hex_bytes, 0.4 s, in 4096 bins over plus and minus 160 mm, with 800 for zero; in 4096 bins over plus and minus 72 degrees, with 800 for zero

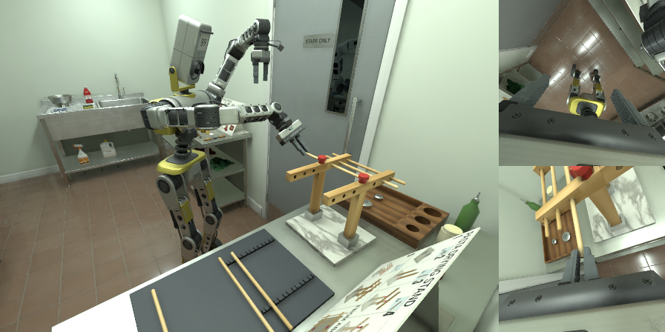R 225 352 862, 61 69 -38, -77 42 -47, 9. L 54 101 1134, 0 100 0, -40 0 -92, 110. Base. Camera 602, 0 44 90, 100 0 0

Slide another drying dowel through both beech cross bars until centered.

94A7FD91A7FB7FF809FFF800800800800800800000800800800
